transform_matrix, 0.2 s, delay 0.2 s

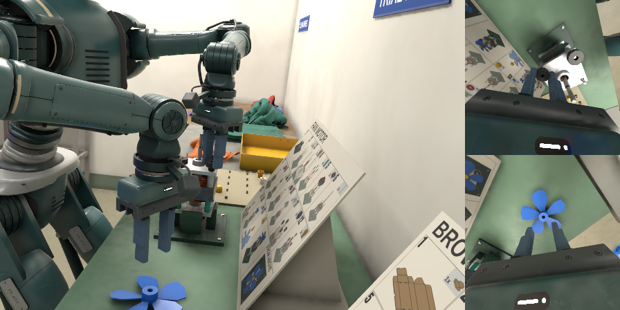R 346 -305 97, 1 1 -100, -48 -88 -1, 36. L 382 -48 174, 0 0 -100, -76 65 0, 25. Base. Camera 520 -864 421, -12 96 -27, 98 15 11
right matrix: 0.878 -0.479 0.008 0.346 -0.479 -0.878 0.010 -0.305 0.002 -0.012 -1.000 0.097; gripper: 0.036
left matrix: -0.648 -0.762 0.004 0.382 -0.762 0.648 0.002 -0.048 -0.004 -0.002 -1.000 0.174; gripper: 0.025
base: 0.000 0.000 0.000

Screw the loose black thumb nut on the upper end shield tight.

right matrix: 0.878 -0.479 0.008 0.345 -0.479 -0.878 0.010 -0.305 0.002 -0.013 -1.000 0.097
left matrix: -0.995 0.095 0.000 0.381 0.095 0.995 0.000 -0.049 0.000 0.000 -1.000 0.174; gripper: 0.000
